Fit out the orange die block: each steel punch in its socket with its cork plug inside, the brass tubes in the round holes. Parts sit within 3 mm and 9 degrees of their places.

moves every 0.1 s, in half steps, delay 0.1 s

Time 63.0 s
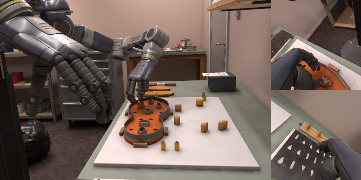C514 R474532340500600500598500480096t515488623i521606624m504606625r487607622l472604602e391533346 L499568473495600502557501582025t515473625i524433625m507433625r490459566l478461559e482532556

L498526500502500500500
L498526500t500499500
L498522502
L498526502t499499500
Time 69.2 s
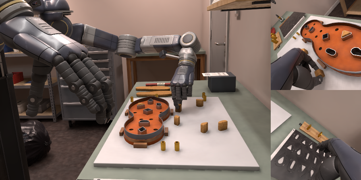C514 R474533340500600500598500480096t515488623i521606624m504606625r487607622l472604602e391533346 L536576475500600500544500590005t515467625i515438626m506456574r490460566l479461560e491527543

L498484500t501488496i502511496m500500497r500500497l501500497
L496466501
L492454500500494500500t501487496i502512496m500500497r500500497l501499497
L485454497500484500500m500500497r500500497
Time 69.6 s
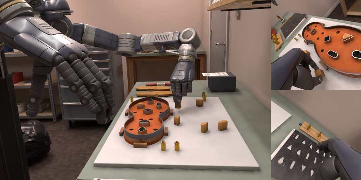C514 R474533340500600500598500480096t515488623i521606624m504606625r487607622l472604602e391533346 L535569475500600500543500591004t515467624i516439625m506456571r490460563l479461556e491525544

L469466489500466500500m500500497l500500498e479500544
L452482480500448500500m500500497r500500497l500500498e468510556
L437494475500434500500e460518560
L430498473500426500500m500500497r500499497l500499498e461514554
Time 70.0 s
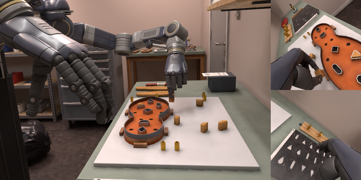C514 R474533340500600500598500480096t515488623i521606624m504606625r487607622l472604602e391533346 L526565471500600501507499600004t515467624i516439625m506456568r491460559l479460554e485527556

L430498471498426500500
L432500470498430500500m500500497l500499498e479516517
L443502474498440502500m500500497r499499498e487530499
L456502479498450500500e497528486
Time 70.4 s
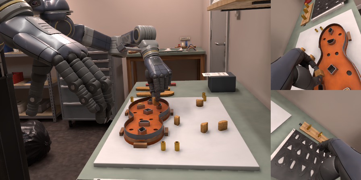C514 R474532340500600500598500480096t515488623i521606624m504606625r487607622l472604602e391533346 L512565464499600500457500590004t515467624i516439625m506456564r490459557l479459552e479531561

L468506487500464500500e501516487
L480508492500478500500
L489506498500490500500m500499499r500498499l500499499
hold
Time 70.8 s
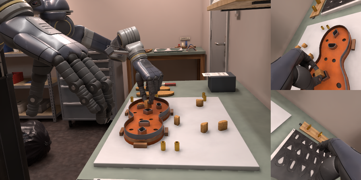C514 R474533340500600500598500480096t515488623i521606624m504606625r487607622l472604602e391533346 L507567462500600500441500580004t515467624i516439625m506456563r490458556l478459551e479533559

hold
hold
L498500502498496500500t502480493i503519493m500500501r500501501l501501501
L498502502498494498500t504469486i505529486
L498504502t504467484i506532484r500500501
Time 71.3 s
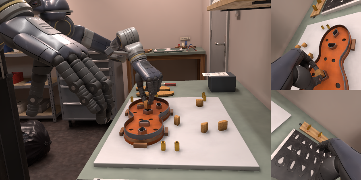C514 R474533340500600500598500480096t515488623i521606624m504606625r487607622l472604602e391533346 L507567462499600499439500579004t515466624i515439625m506455563r490457556l478458551e479534559

L498506502500498498500
L498508502t504468485r500499499l500499500
L498508502
L498508502t505469485
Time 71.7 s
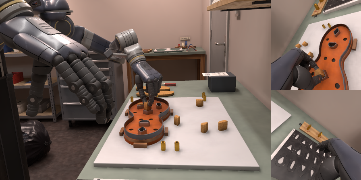C514 R474533340500600500598500480096t515488623i521606624m504606625r487607622l472604602e391533346 L508568462501600499438501578003t515465624i517439625m506455563r490457556l478458551e478535559

L498510502
L498512502
L498512502
L498512502
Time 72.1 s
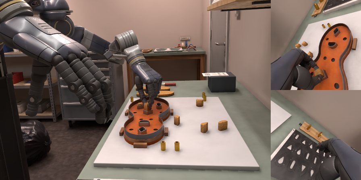C514 R474533340500600500598500480096t515488623i521606624m504606625r487607622l472604602e391533346 L507569462501600499438502578003t515465624i516439625m506455563r490457556l478458551e477536559

L498510502500500502500
hold
hold
L498512502
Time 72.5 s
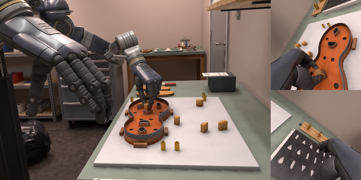C514 R474533340500600500598500480096t515488623i521606624m504606625r487607622l472604602e391533346 L508570462501600498438502578003t515465624i516439625m506455563r490457556l478458551e477536559

L498516502
L498520502
L498522502
L498524502
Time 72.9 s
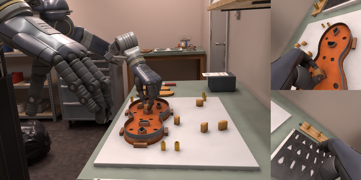C514 R474533340500600500598500480096t515488623i521606624m504606625r487607622l472604602e391533346 L507572462501600499438501578003t515465624i516439625m506455563r490457556l478458551e477537559

Lt505476490i504525489
L499502504t502491497i501509497
L499496504t500501500i501499500
L499494504t500502500i501498500
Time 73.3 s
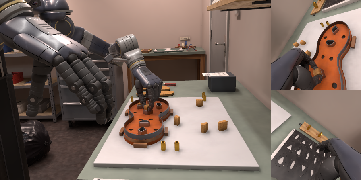C514 R474533340500600501598500480096t515488623i521606624m504606625r487607622l472604602e391533346 L507572462500600499438501578005t515466624i516438625m506455563r490457556l478458551e476538559

L498494502t500503500i500497500
L498492502t500503500i500497500
L498490500t500505500i499496500m500501505r500502503l501502503
L498480500498500502500i499498500m500502507l500501503e509486502
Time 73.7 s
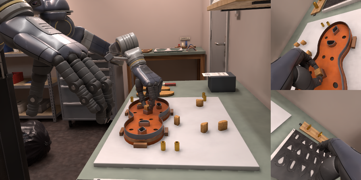C514 R474532340500600500598500480096t515488623i521606624m504606625r487607622l472604602e391533346 L507571462500600499438501578010t515470624i516434625m506455564r490457556l478458552e477537559

L500470502497500505500m500502508r500502507l500501504e512480499
L503470497m500502504r500500504l500501502
L506478492498500502500m500500502r500501503l501502504
L513490485499500504500m500500502r500500502l501501504
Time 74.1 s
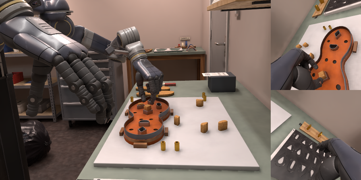C514 R474533340500600500598500480096t515488623i521606624m504606625r487607622l472604602e391533346 L508565461497600497438501578012t515473624i515433626m506458571r490459562l478460556e480533558

L516498480
L509506486r500500502l500500502
L503512495m500499501r500500502
L500516502m500499501
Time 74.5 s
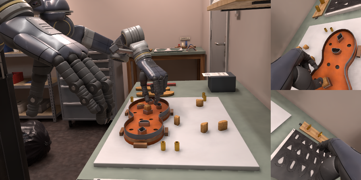C514 R474533340500600500598500480096t515488623i521606624m504606625r487607622l472604602e391533346 L511566457496600497438500578013t515473624i515433626m506458573r490459565l479461559e482533555

L498516502
L498518502m500499501
L498524502
L498532502t501502501
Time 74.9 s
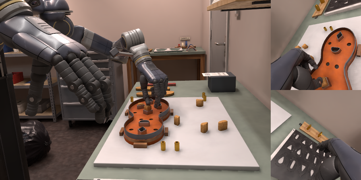C514 R473532340500600500598500480096t515488623i521606624m504606625r487607622l472604602e391533346 L511568457496600497438500578010t515470623i515433625m507456574r490459565l479461559e481535555

L499534504t501504502
L499536504t500507503
L499538506t499511504
L499536506t498515505
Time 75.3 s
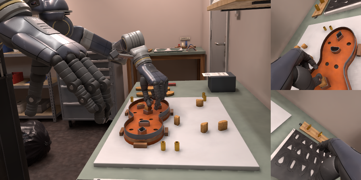C514 R473532340500600500598500480096t515488623i521606624m504606625r487607622l472604602e392533346 L511569457497600496438501578003t517463621i515433625m507456574r490459565l479461559e480536555

Lt498518505
Lt497520505
Lt496522505
L497534505t496524505
L495516507t495526505e497500505
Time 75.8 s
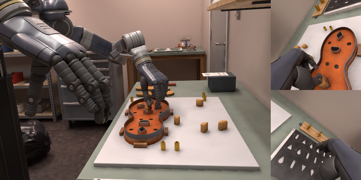C514 R473533340500600500598500480096t515488623i521606624m504606625r487607622l472604602e392533346 L511569457496600496438501578005t517464622i515433625m507456574r490459565l479461559e481536555

L496500509t495527505e501492506
L496494509t496526503e499494506
L494494510t497521501
L495494507t498510499
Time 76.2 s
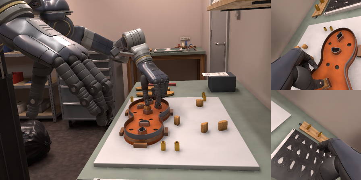C514 R474533340500600501598501480096t515488623i521606624m504606625r487607622l472604602e391533346 L511568457495600498438499578028t513487627i515433625m507456574r490459565l479461559e481534555

Lt502489499
L498498500t503482499
L498502500t503483498
L498508502
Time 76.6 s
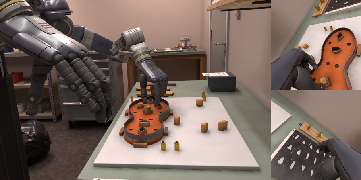C514 R474532340500600500598500480096t515488623i521606624m504606625r487607622l472604602e391533346 L511567458496600497438500578020t514479626i515433625m507456574r490459565l479461559e481534555

L498514502t500496499
L498516502
L498522502
L500528502
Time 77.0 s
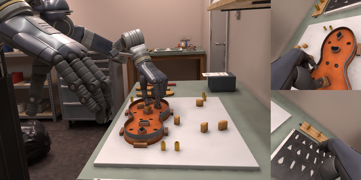C514 R473532340500600500598500480096t515488623i521606624m504606625r487607622l472604602e391533346 L511569458496600497438500578014t515474624i515433625m507456574r490459565l479461559e481535555

L502530500
L502530500
L500526502
Lt501496500
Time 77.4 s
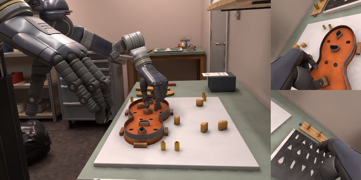C514 R474532340500600500598500480096t515488623i521606624m504606625r487607622l472604602e392533346 L511571458496600497438500578017t515476624i515433625m507456574r490459565l479461559e480536555

Lt501495500
L500526502
Lt501495500
L500524502t501495500
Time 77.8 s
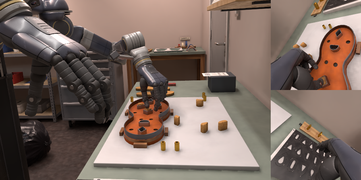C514 R473532340500600500598500480096t515488623i521606624m504606625r487607622l472604602e392533346 L511571458496600498438499578016t515475624i515433625m507456574r490459565l479461559e481536555

L498512502t501494500
L500498500
L510488492498492498500
L523480483497482497500t500498500e520486479
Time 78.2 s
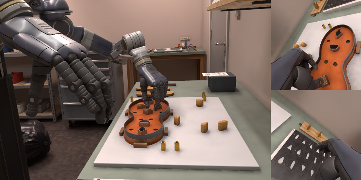C514 R474533340500600500598501480096t515488623i521606624m504606625r487607622l472604602e392533346 L511570458495600498437499578011t516471624i515433625m507456574r490459565l479461559e482535554

L541482470501470496500t500502500
L558490458503458495500t500504500
L565500453503454495500
L560508456503458495500
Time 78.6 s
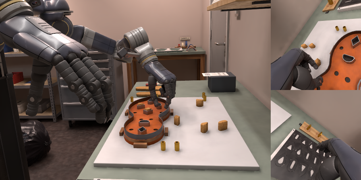C514 R474532340500600500598500480096t515488623i521606624m504606625r487607622l472604602e391533346 L522568450498600499419499559013t516472624i515433625m507456574r490459565l479461559e490532541

L539518471502472498500
L516524490502488498500t500501500e505500478
L502516502
hold
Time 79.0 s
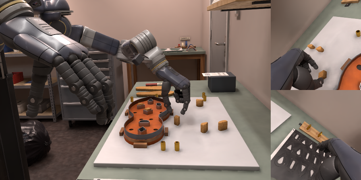C514 R474533340500600501598500480096t515488623i521606624m504606625r487607622l472604602e391533346 L530572445500600500410499544014t515474624i515433625m507456574r490459565l479461559e492532534

hold
hold
L498508500
L498516502500502500500
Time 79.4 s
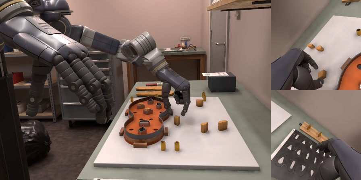C514 R474533340500600500598500480096t515488623i521606624m504606625r487607622l472604602e391533346 L530572444500600500410500545015t515474624i515433625m507456574r490459565l479461559e492532534

L498516502
L499512504t500496500i500504500
L498508502t500495500i500505500
L498504502i500505500
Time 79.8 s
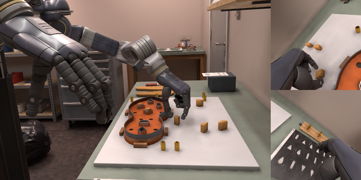C514 R474533340500600500598500480096t515488623i521606624m504606625r487607622l472604602e391533346 L530575445500600500411500545012t515472624i515434626m507456574r490459565l479461559e491534534

Lt499496500i500506500
L498500502t499496500i500506500
Lt500496500i501506500
Lt501498499i501503499
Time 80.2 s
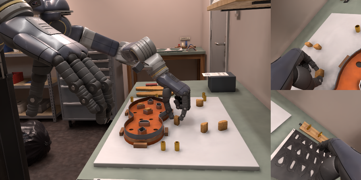C514 R474533340500600500598500480096t515488623i521606624m504606625r487607622l472604602e391533346 L530576445500600500411500545005t515468625i515440626m507456574r490459565l479461559e491534534

L498496502t501494498i501507497m500500498r500500499l500500499
L498482502t501490497i502511496m500500497r500500497l501500497
L498464500498502500500t501488496
L491454496i502511497m500500497r500500497
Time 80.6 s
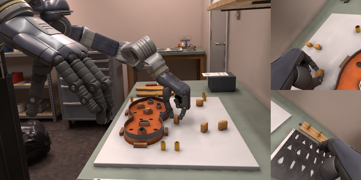C514 R474533340500600500598500480096t515488623i521606624m504606625r487607622l472604602e391533346 L530573445500600500411500545004t515468624i516441625m507456572r490459564l479461558e491533534

L479454488500504500500m500500497r500500497l501500497e513474487
L458466466500508500500t501490497i501512496m500500497e514478472
L434484445500512500500m500500497r500500497e511492459
L417496432500516500500m500500497r500500497l500500498e509496441
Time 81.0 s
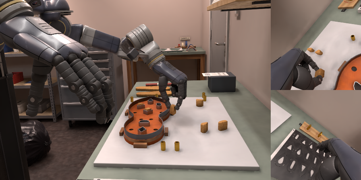C514 R474533340500600500598500480096t515488623i521606624m504606625r487607622l472604602e391533346 L521565437500600500414500551004t515467624i516441626m507456568r491460560l480461554e494529528

L414498429500518500500
L422500437500516500500m500500497r499499498l500499498
L438504450500512500500
L458508466500508500500
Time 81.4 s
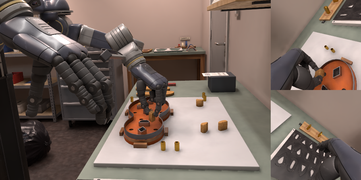C514 R474533340500600501598500480096t515488623i521606624m504606625r487607622l472604602e391533346 L506565424500600500420500560004t515467624i516441626m507456566r490459558l479460552e495529516

L473510481500506500500m500499498r500499499l500499499
L486506493
hold
Lr500499499l500499499
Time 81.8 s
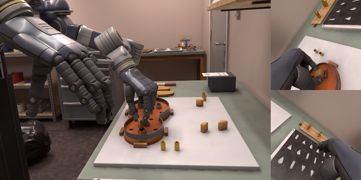C514 R474533340500600500598500480096t515488623i521606624m504606625r487607622l472604602e391533346 L501567420500600501422500563004t515467624i516441626m507455563r490458557l479459551e494530513

hold
Lt502486496i503515494l500499500
L500500502495498495500t503476491i505524489m500501501r500500501l500500501
L499502504494498491500t504469486i506531484e500502508
L499502504497498495500t504468486m499500500r500499500
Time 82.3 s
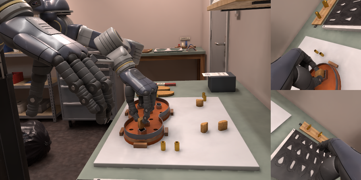C514 R474533340500600500598500480096t515488623i521606624m504606625r487607622l472604602e391533346 L501567419502600498422503562004t515467624i516442625m507455564r490458556l478458551e494530514

L498500502i506531484l500500499
L498502502m500499499
L498506502
L498508502
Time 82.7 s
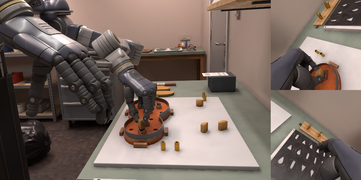C514 R474533340500600501598500480096t515488623i521606624m504606625r487607622l472604602e391533346 L501568420504600498421504562003t516467624i516442625m506455563r490457556l478458551e494531514

L498508502
L498508502
L498512502
L498514502500500500500
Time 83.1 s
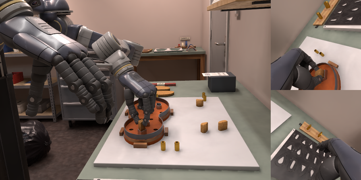C514 R474532340500600500598500480096t515488623i521606624m504606625r487607622l472604602e391533346 L501569419504600497421505562003t515466624i516442625m507455563r490457556l478458551e494531514

L498514502
hold
hold
hold
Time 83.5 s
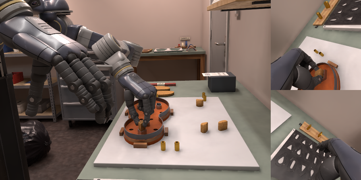C514 R474533340500600500598500480096t515488623i521606624m504606625r487607622l472604602e391533346 L501569419504600497421505561003t515466624i516442625m507455563r490457556l478458551e494532514

L499516504
L499520504
L499522504
L499526504
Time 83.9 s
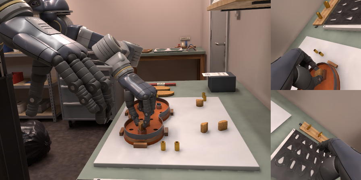C514 R474532340500600500598500480096t515488623i521606624m504606625r487607622l472604602e391533346 L501570419505600497421506562003t515466624i516442625m507455563r490457556l478458551e493533515

L499524504
Lt503476491i504524489
L499512504t501492497i501509497
L499506504t500501500i500499500
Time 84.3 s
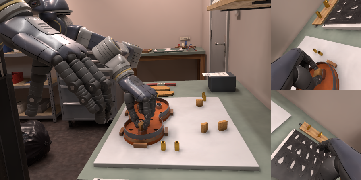C514 R474533340500600500598500480096t515488623i521606624m504606625r487607622l472604602e391533346 L501571419504600497421505562004t515467624i516442625m507455563r490457556l478458551e493533515

L499502504t500502500i500498500
Lt500503500i500497500
L497494503t500503500i500496500
L497490503498500502500t500504500i499494500m500502503r500502503l501502504
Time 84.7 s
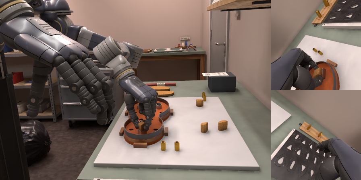C514 R474533340500600500598500480096t515488623i521606624m504606625r487607622l472604602e391533346 L502572420504600498421505561009t515470624i516438625m507455563r490457556l478458551e493533515

L497478503499500504500t500502501i499496500m500501504r500501503l500501503e506486501
L500468502499500506500m500501507r500502506l501502506e508480498
L506470499499500506500m500500504r500501503e505484497
L509478494499500506500l501500502e505488495
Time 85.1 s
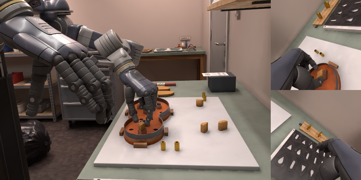C514 R474533340500600501598500480096t515488623i521606624m504606625r487607622l472604602e391533346 L502566419500600497421502561012t515472625i515434626m507456569r490459562l478461556e494530514

L514488491499500504500m499500502r500500502l500500502
L520498487498500502500
L513506493m500500502
L504512499m500500502r500500502l500500502
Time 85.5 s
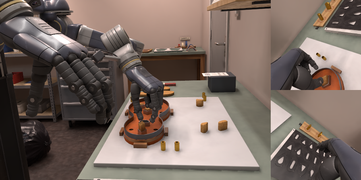C514 R474533340500600501598500480096t515488623i521606624m504606625r487607622l472604602e391533346 L505565417497600496421500561012t515472625i515434626m506456571r490459563l478461558e495529513

L500516502m500500502
L498516502m500500502l501500501
L498524502m500500502r500501501
L498532502
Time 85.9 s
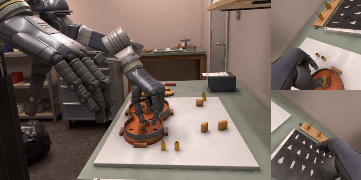C514 R473532340500600500598500480096t515488623i521606624m504606625r487607622l472604602e391533346 L505567417497600496421501561012t514472624i515434626m506457573r490459565l479461559e494530513

L500540502r500501501
L500542502
L498540502
L499534504t502500500
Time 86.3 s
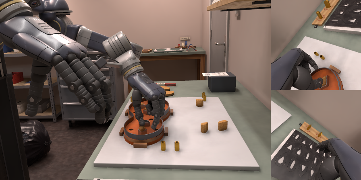C514 R474533340500600500598500480096t515488623i521606624m504606625r487607622l472604602e392533346 L506570416497600496421500562013t514473624i515434626m506457574r490460566l479461559e493532513

L499528504
hold
Lt502499501
L498526502
L498524502
L498512502t503499501
L499498504e503494503
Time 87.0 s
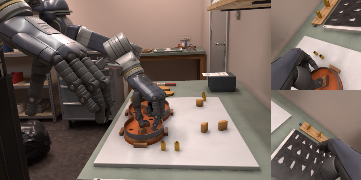C514 R474532340500600500598500480096t515488623i521606624m504606625r487607622l472604602e392533346 L506571417496600496421499562012t514472624i515434626m506457574r490460566l479461559e494532513

L507490505e505488505
L520482508500498498500
L542482515500496498500t499500500
L566488520502494498500t498502500i500499500
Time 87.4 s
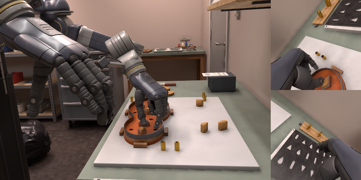C514 R474533340500600501598501480096t515488623i521606624m504606625r487607622l472604602e391533346 L509568417497600497421499561012t517472625i515434626m506457574r490460566l479461559e495530514

L589494523502492498500
L604498526502490498500e506482507
L602500526502490498500e507480503
L594500526502490498500e505484497
